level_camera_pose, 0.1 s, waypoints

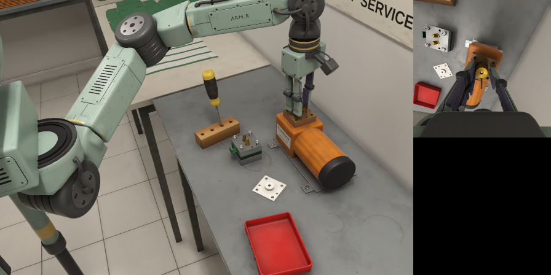R 166 527 723, 0 100 0, 81 0 58, 30. Base. Camera 665, -7 64 76, 99 11 0
R541632431500600500581500558030 B500500500

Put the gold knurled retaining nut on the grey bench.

R541632431500600500599500486030
